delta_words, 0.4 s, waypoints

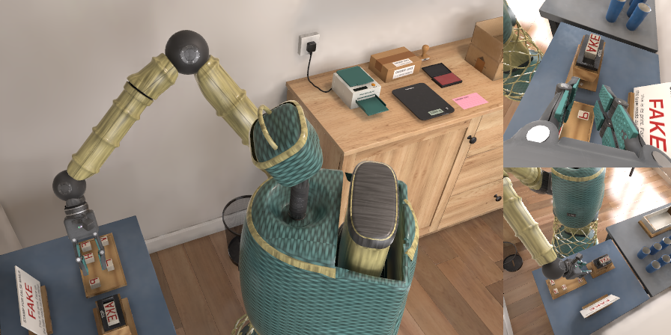R -433 1189 849, 24 80 -55, -92 1 -39, 37. Camera 1324, 0 69 72, 100 -1 0

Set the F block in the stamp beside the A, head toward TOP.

R left 75 down 42 away 140 tipaway 0
